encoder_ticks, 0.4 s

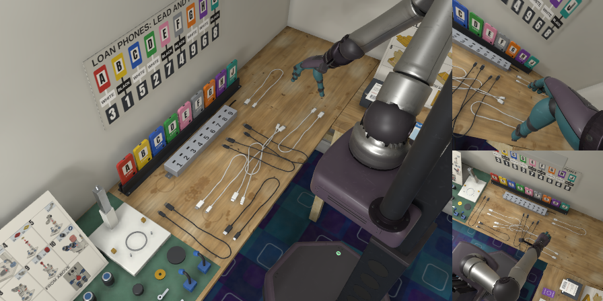R joints 83 44 45 123 17 -1 -71, 412 -220 248, 0 0 -100, 100 0 0, 96, tips 15 -12 123, 21 106 124, 4 106 125, -13 107 122, -28 104 102. Torso joints 827. Base. Camera -126 756 1168, 45 -47 -76, -72 -69 0
2992,2544,2559,3445,2245,2038,1243,96,15,-12,123,21,106,124,4,106,125,-13,107,122,-28,104,102,827,0,0,2048

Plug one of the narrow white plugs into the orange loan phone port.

2990,2551,2558,3444,2258,2032,1226,96,15,-12,123,21,106,124,4,106,125,-13,107,122,-28,104,102,784,0,0,2048
